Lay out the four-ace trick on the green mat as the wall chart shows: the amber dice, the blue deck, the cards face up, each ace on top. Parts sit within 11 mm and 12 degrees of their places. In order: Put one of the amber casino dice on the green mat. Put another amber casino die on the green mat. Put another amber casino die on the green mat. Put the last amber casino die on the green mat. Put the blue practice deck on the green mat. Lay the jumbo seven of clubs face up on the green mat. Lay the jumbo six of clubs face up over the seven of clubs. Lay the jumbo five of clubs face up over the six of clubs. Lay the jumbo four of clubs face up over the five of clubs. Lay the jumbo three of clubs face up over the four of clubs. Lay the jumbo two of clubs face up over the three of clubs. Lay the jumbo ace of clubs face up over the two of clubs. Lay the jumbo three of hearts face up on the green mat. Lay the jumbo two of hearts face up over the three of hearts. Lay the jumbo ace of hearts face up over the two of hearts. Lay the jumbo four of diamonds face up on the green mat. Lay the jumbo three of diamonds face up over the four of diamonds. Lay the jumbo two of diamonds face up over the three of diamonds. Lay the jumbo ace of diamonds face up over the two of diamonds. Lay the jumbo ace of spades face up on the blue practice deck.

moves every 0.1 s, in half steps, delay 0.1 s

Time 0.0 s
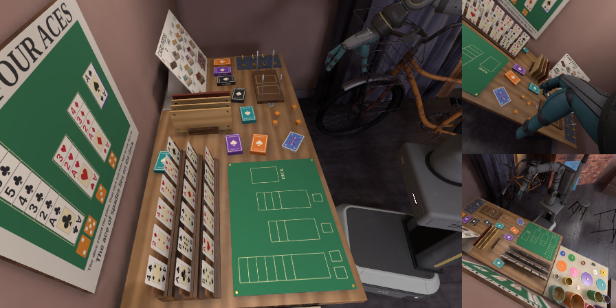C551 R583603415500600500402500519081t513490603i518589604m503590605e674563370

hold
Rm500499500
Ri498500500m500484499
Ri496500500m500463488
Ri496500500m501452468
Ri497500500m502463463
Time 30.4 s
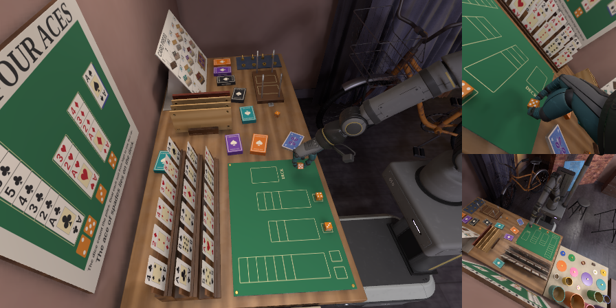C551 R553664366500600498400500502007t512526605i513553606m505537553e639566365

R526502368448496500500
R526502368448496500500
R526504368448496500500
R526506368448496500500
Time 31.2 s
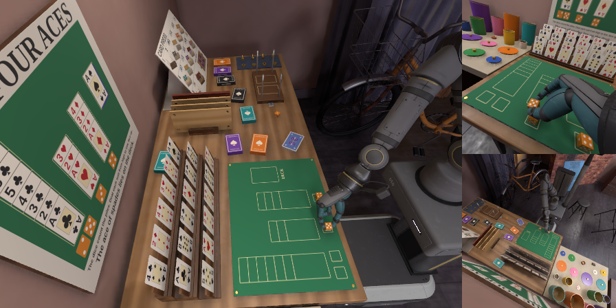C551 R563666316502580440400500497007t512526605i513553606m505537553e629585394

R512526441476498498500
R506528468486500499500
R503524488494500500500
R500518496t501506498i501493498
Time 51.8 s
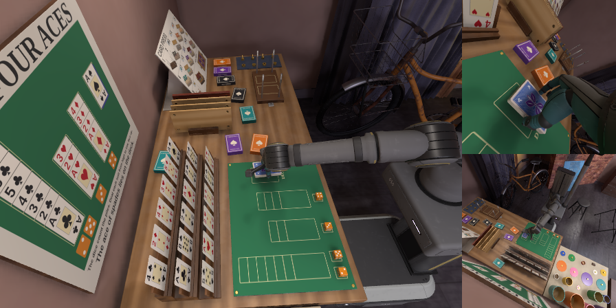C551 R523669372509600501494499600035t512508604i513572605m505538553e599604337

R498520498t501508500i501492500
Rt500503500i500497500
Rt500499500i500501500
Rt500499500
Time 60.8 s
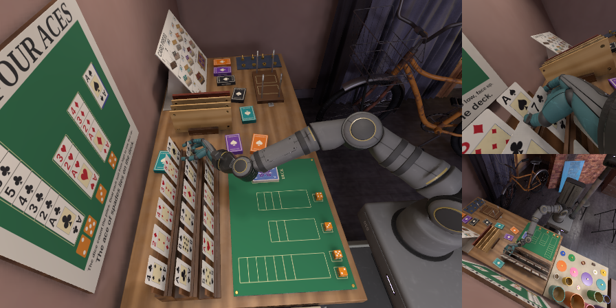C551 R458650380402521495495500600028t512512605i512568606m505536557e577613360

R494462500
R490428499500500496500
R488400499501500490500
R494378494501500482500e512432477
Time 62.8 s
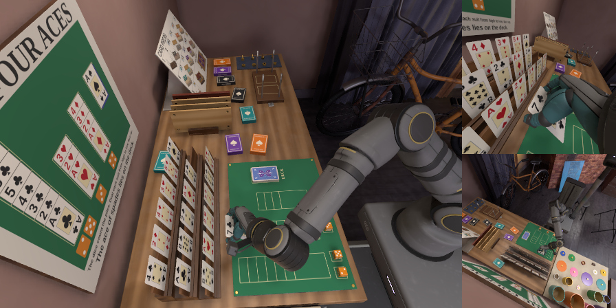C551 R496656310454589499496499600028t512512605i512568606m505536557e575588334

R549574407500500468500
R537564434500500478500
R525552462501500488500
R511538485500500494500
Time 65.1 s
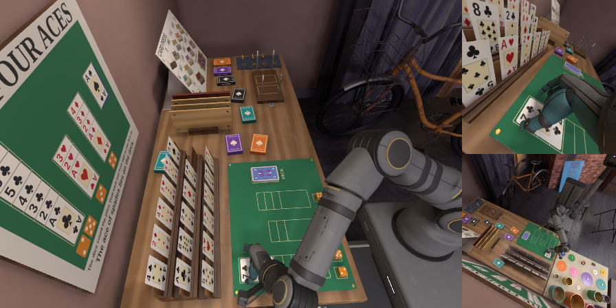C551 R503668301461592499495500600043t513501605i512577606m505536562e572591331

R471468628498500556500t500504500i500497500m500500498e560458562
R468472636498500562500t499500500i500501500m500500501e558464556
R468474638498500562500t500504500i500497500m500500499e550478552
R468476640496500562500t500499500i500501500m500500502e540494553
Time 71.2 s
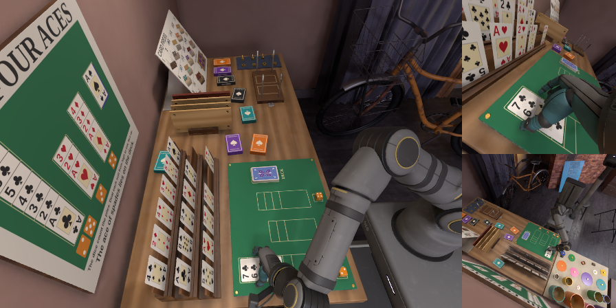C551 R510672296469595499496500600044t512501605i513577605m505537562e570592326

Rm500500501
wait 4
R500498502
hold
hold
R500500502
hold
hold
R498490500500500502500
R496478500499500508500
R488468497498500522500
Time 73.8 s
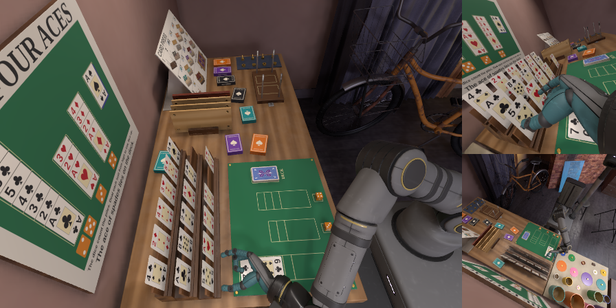C551 R490654290404526496496500600040t512504605i513575605m505537562e568594316

R494496502
hold
hold
hold
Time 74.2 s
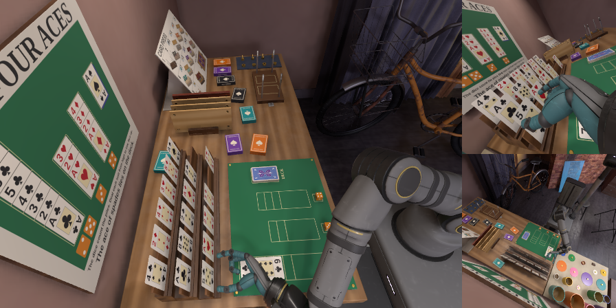C551 R489653290402521496496500600040t512504605i513575605m505537562e567595315

R478510500
R458518501
R446520500
R452514501t500501500i500498500
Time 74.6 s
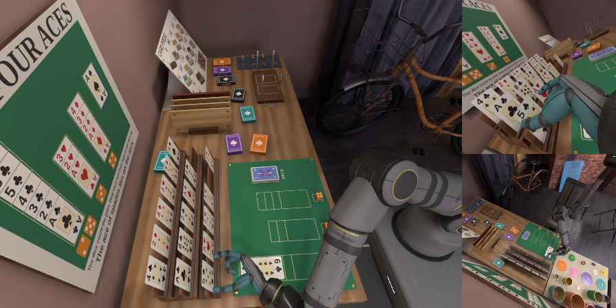C551 R484655290402521496496500600040t512504605i513575605m505537562e565599314

R462508499t500506500i500492500
R472506500t500510500i500490500
R478504500t500501500i500499500
R482504501t500501500i500499500m500500498
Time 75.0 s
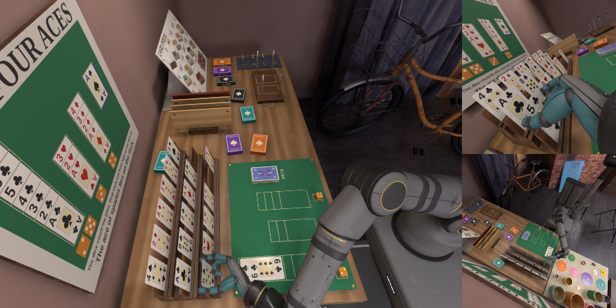C551 R477657290402521496496500600031t512509605i513568605m505537562e563603313

R488502501i500499500m500500497
Rt500504500i500496500
Rm500500497
Rt500504500i500496500
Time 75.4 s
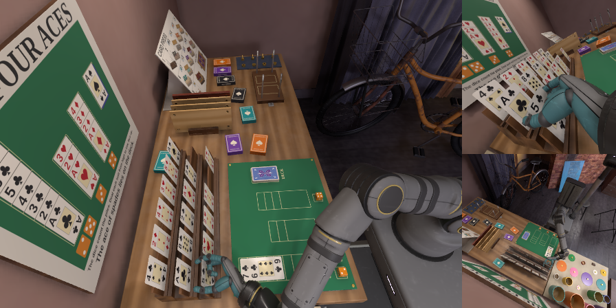C551 R475658290402521496496500600030t512510605i512567606m505537559e563603312

Rt500504500
R500498500i500496500
hold
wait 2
R498488502
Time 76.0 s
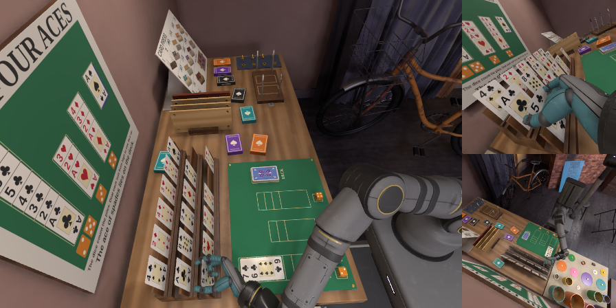C551 R475658289402521496496500600029t512510605i512566606m505537558e563603312

R498474502
R506456502501500492500
R518446503501500482500
R540454505500500466500e532440530
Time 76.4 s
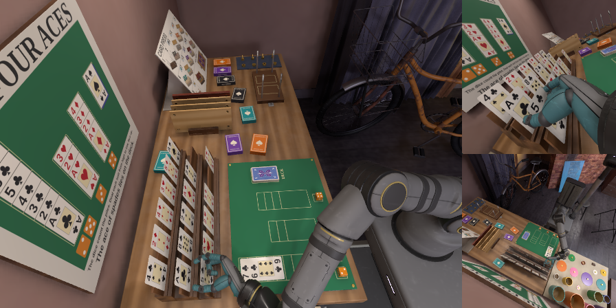C551 R476653289403524496496500600029t512510605i512566606m505537558e565598314

R560474508501500454500e537440537
R575502513502500444500
R579522516502500440500
R581538518503500436500
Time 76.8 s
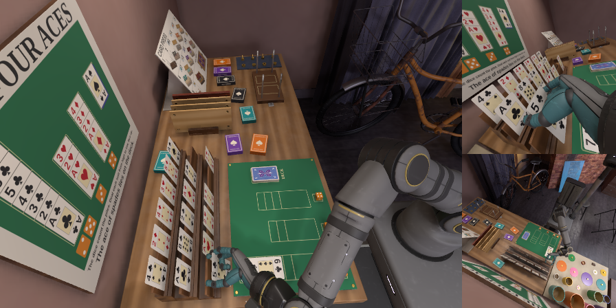C551 R487650291414550496496500600029t512510605i512566606m505537558e572588320

R579544518503500436500
R579546520503500434500
R577546520503500436500
R573548517502500440500
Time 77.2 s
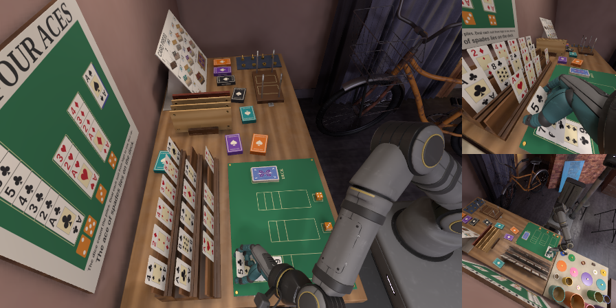C551 R503659294440580497495500600029t512510605i512566606m505537558e576585324

R563548515502500448500e491514519
R547546511503502462500
R529542508502502476500
R516534505501500488500
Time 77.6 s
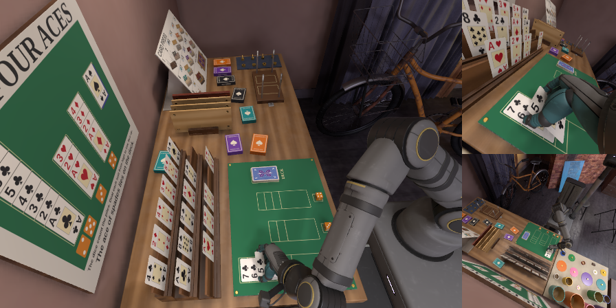C551 R514668296466594499496500600029t512510605i512566606m505537558e574587327

R506524502t500503500
Rt500501500i500499500
Rt500499500i500501500
R500500502t500498500i500502500
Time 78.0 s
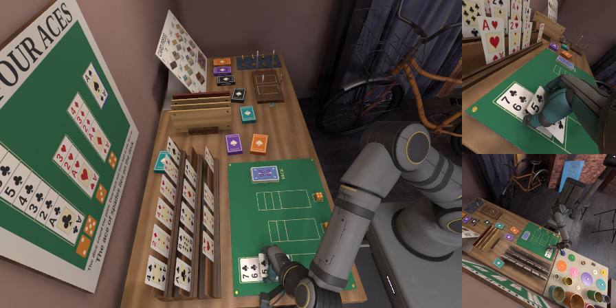C551 R516672297469595499495500600030t512510605i512567606m505537558e573589326

Rt500498500i500502500
Rt500497500i500502500
Rt500494500i500507500m500500501
Rt500492500i500509500m500500502
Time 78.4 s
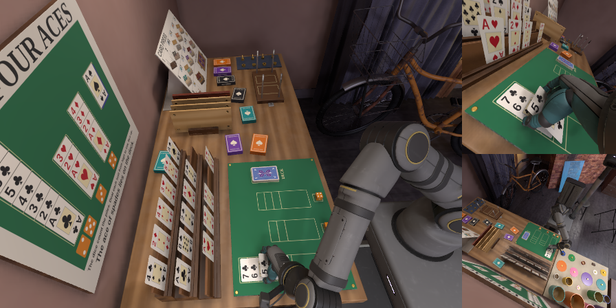C551 R516672297469595499495500600034t512507605i512569606m505537558e573589327

Rt500494500m500500503
Rt501498500m500500503
hold
Rm500500502
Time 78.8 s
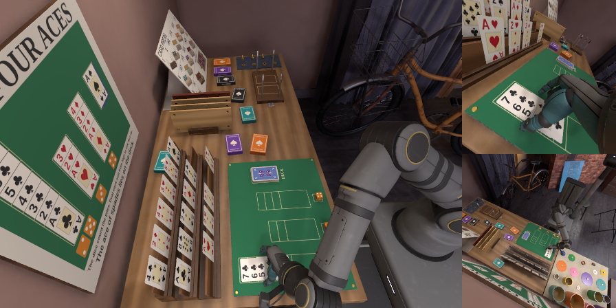C551 R516672297469595499495500600044t513501605i512578606m505537562e573588327

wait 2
R496488500500500502500
R490472499499500508500
R470448496499500520500
R448430492497500536500t500501500i501498500
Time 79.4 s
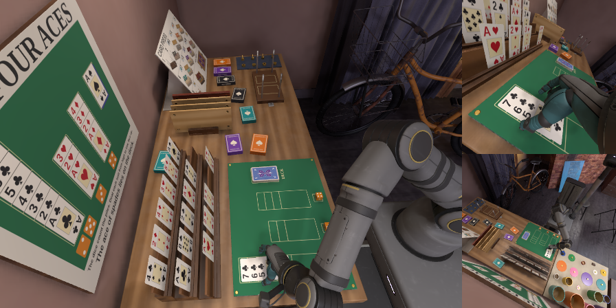C551 R513667297464593499495500600044t513501605i512578606m505537562e574587326

R429418489497500548500
R415414488498500558500t500503500i501497500m500500498
R409416485498500562500t500499500i500501500m499500500e499498484
R405422485497500564500t500503500i500496500m500500499
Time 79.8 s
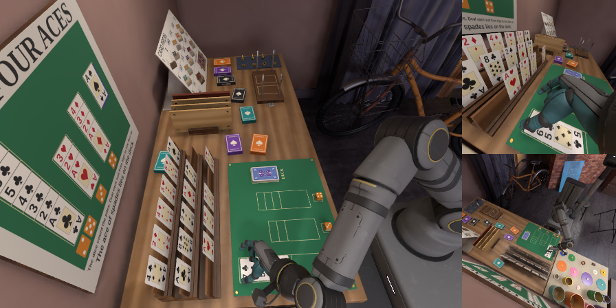C551 R498652294435576497496500600041t513503605i513575606m505537561e576584323

R397438485497500564500t499500500i499500500m500500501
R389454482497500564500t500502500i500497500
R381472481497500564500t499500500i500502500
R381486481498498560500
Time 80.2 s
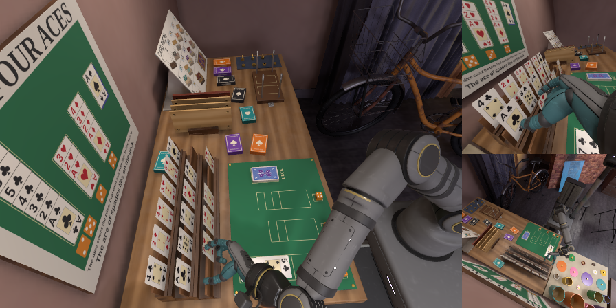C551 R477641291411546497496500600039t513504605i513574606m505537562e570590318

R403494487498498550500t500499500
R430496491499498536500
R462498495498500522500
R482498499
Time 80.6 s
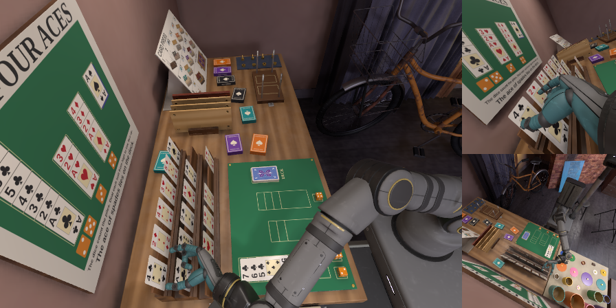C551 R462639289403522496496500600041t513503605i513576606m505537562e564601311

R496500500500500504500
R500500502
hold
hold
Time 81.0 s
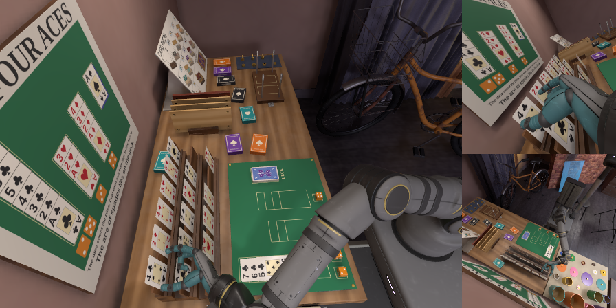C551 R462639288402521496496500600041t513503605i513576606m505537562e564602311

R478510502
R458518501
R446520500
R452514501t500501500i500498500
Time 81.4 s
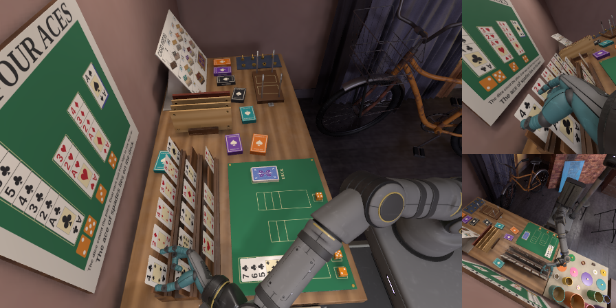C551 R456642288402521496496500600041t513503605i513576606m505537562e562608308

R462508499t500506500i500493500
R472506500t500510500i500489500
R478504500
R482504501t500503500i500500499
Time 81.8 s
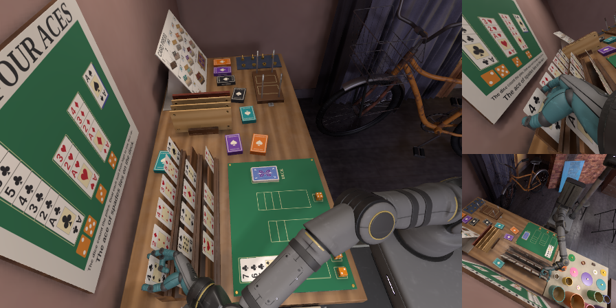C551 R449643288402521496496500600030t513509605i513568606m505537562e561615304

Rt500499500i500499500m500500499
R496500502i500498500m500500497
Rt500502500i500494500
Ri500495500m500500497
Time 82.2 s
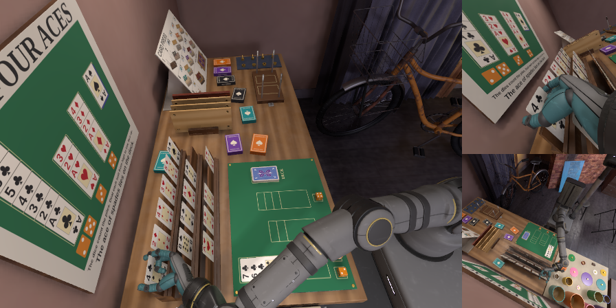C551 R448644288402521496496500600030t513509605i513566605m505537560e560617303

Rt500504500m500500498
Rt500505500m500500498
hold
R500496502t500504500
R498484502
R494464502
R492432499500500496500
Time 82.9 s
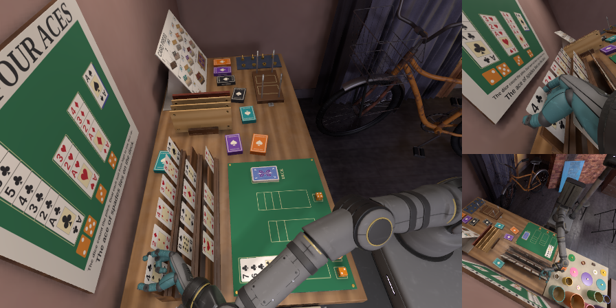C551 R448642288402521496496500600029t513509605i513566605m505537558e561616303

R492402499501500492500
R498382502499500484500
R510378503500500476500
R542406507500500468500
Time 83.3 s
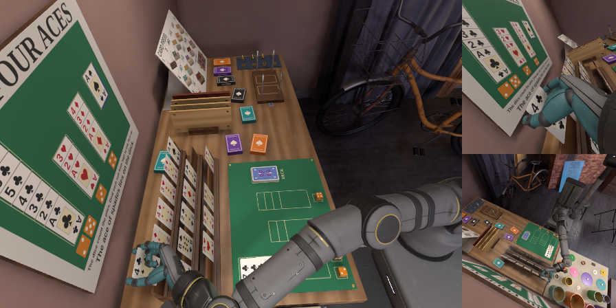C551 R447625288404527496496500600029t513509605i513566605m505537558e562610301

R576448509503498464500
R603500515503500462500
R617542516503500458500e540418579
R621572517501500456500
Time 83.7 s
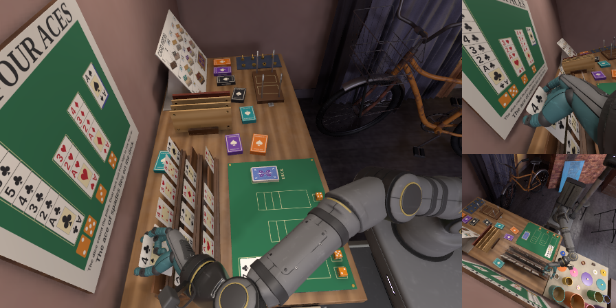C551 R461618290412548496495500600029t513509605i513566605m505537558e569593313

R617586516501500456500
R615594518501502456500
R613596518503502456500
R613598518501502456500
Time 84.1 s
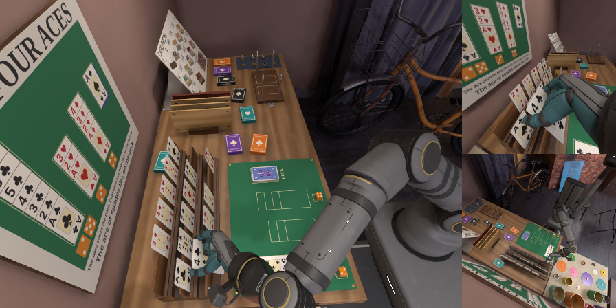C551 R483634292428569497495500600029t513509605i513566605m505537558e575585322

R613596518501502456500e514490529
R613598518501502456500e508498529
R611596516501502456500
R603594515501502458500
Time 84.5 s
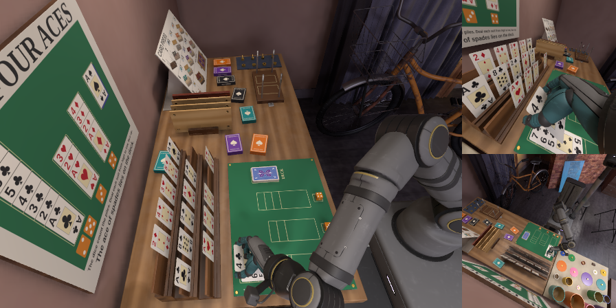C551 R504652295448586498495500600029t513509605i513566605m505537558e577583327

R591586515501502464500
R565574511502500474500
R542558507501500484500
R522542504
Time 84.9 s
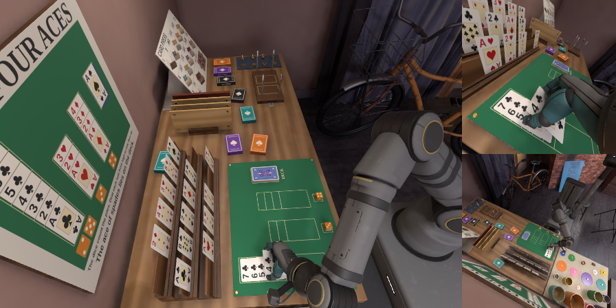C551 R520667297466594499495500600029t513509605i513566605m505537558e576585328

R510526503t500502500
Rt500501500i500499500
R500504502t500499500i500501500
Rt500499500i500502500
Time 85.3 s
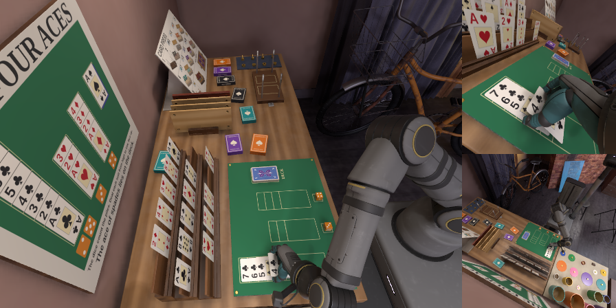C551 R522672297468595499495500600030t513509605i513566605m505537558e575586328

Rt500498500i500502500
Rt500497500i500502500
Rt500494500i500507500m500500501
Rt500492500i500510500m500500503
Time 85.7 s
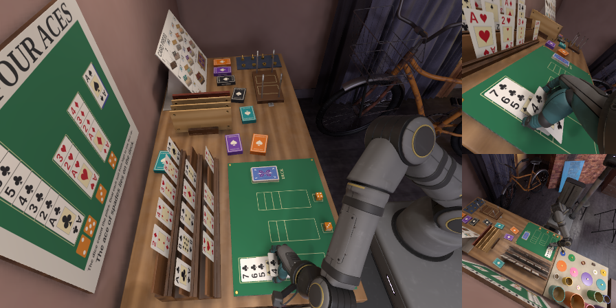C551 R522672297468595499496500600035t512506605i512570605m505537558e575586328

Rt500494500i500508500m500500504
R500500500t500498500
Rm500500502
hold
Rm500500501
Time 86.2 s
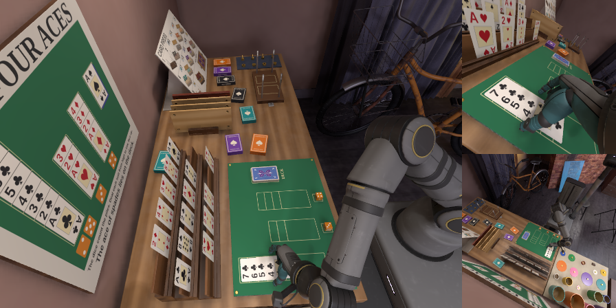C551 R522672297468595499496500600044t512501605i512578605m505537562e575587328

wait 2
R496488506500500502500
R491476515500500506500
R475460538499500518500e528476522
R457450563498500528500i500498500
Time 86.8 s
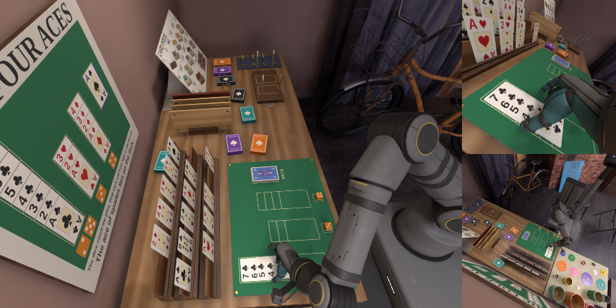C551 R520668300464593499496500600044t512501605i512578605m505537562e577584330

R440446588497500540500
R428446605499500548500t500503500i500496500m500500498
R424448613498500552500t500502500i500499500m500500501
R424448615498500552500t500502500i500497500m500500499e538486533
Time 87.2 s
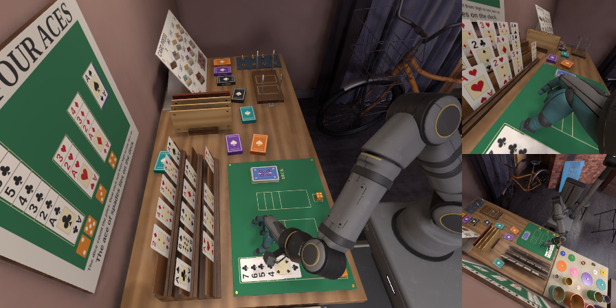C551 R507658317440580497496500600041t512502605i512575605m505537561e586578336

R422448615498500554500t500499500i500501500m500500501e527496536
R419450617498500554500t500501500i500498500e515508537
R418456614498500554500i500502500e501520540
R418466614498500554500t500501500e487536547
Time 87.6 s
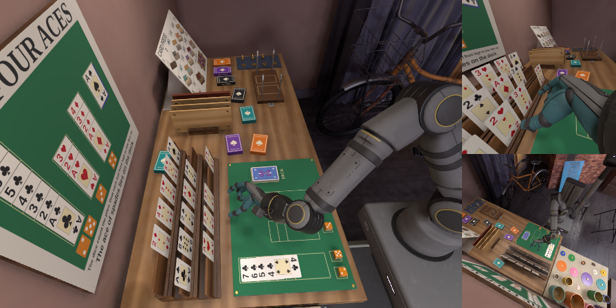C551 R491648338417556497496500600040t512503605i512574606m505537562e590579342

R414484614496500554500e472556554
R414500608496500552500e462574555
R430510587499500542500e463574545
R449510563500500530500
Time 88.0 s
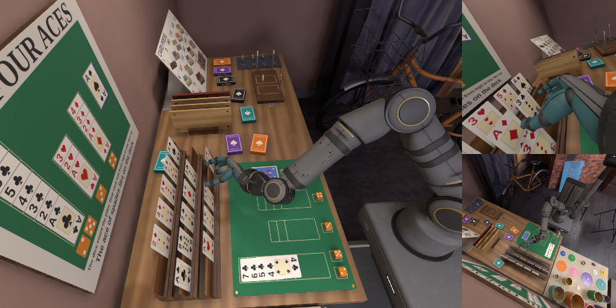C551 R476646358404528496496500600040t512504605i512576606m505537562e584590352

R471506534501500518500
R487504515
hold
hold
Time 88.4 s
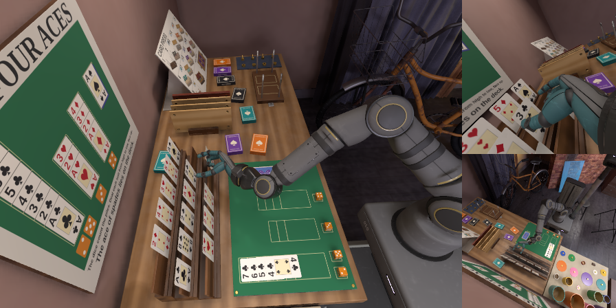C551 R472646362402521496496500600040t512504605i512576606m505537562e582595354

hold
R478510498
R458518499
R446520498
R452514499i500498500
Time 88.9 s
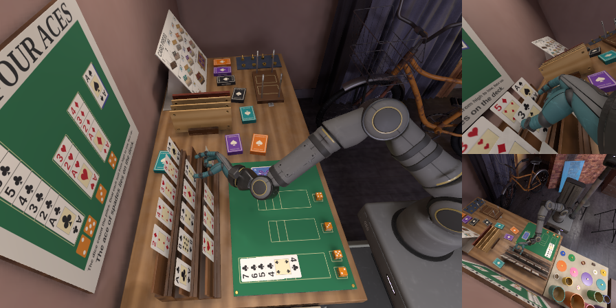C551 R467648362402521496496500600040t512504605i512576606m505537562e578599353

R462508497t500506500i500493500
R472506500t500509500i500489500
R478504500t500509500
R482504499t500503500i500499500
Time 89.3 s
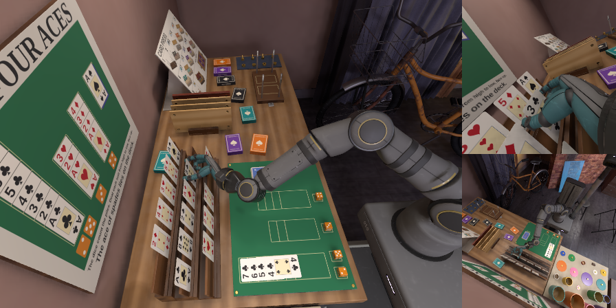C551 R461650362402521496496500600031t512509605i512568606m505537562e574604351

R488502499t500499500i500498500m500500499
Ri501498500m500500497
Rt501501500i501495500
Rt501503500m500500497
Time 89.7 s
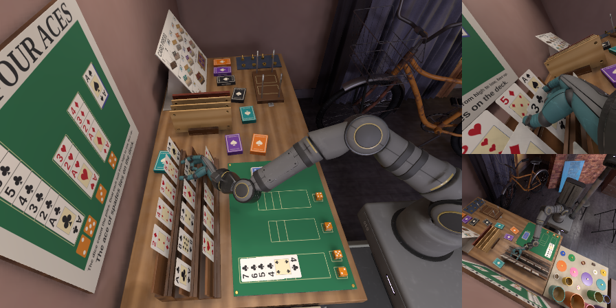C551 R459650362402521496496500600031t512508605i513567606m505537560e573605350

Rt500504500m500500498
Rt500505499m500500498
hold
R500496500t500503500
R498484500i500497499
R494466500
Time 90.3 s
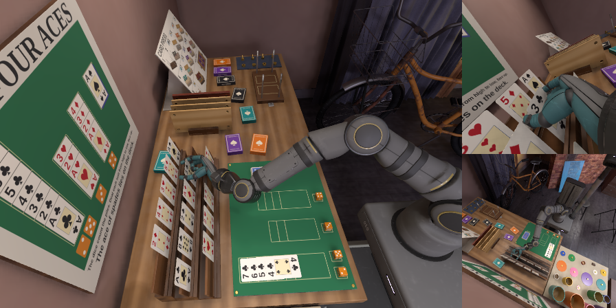C551 R459650362402521496496500600029t513510604i513566606m505537558e573605350

R492434501500500496500
R490404499501500492500
R496382498499500484500e527438484
R507378488500500476500e533434480
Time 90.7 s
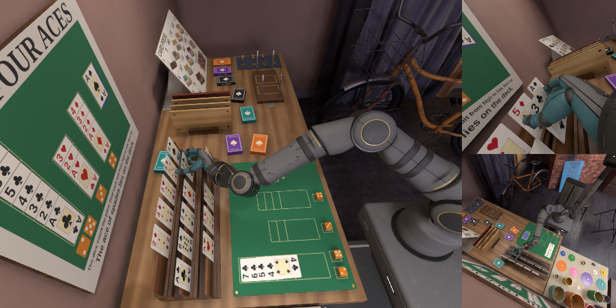C551 R457637362403524496496500600029t513510605i513565605m505537558e576597348

R532402470500500470500
R558438450502500468500
R583484428503500464500
R596518417503500462500
